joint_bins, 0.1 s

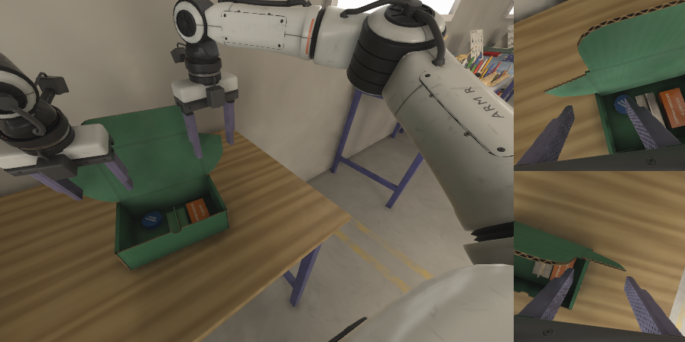R joints 114 20 -106 63 111 -90 28, 583 -145 188, 8 0 -100, 21 -98 2, 84. L joints 116 27 -107 92 -88 75 -122, 571 113 161, 38 1 -92, -10 -99 -5, 84. Torso joints 276. Base. Camera 146 -39 456, 69 -36 -63, -47 -88 0

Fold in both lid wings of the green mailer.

128 128 128 128 128 128 128 166 125 119 132 95 145 147 99 167 128 128 128 128
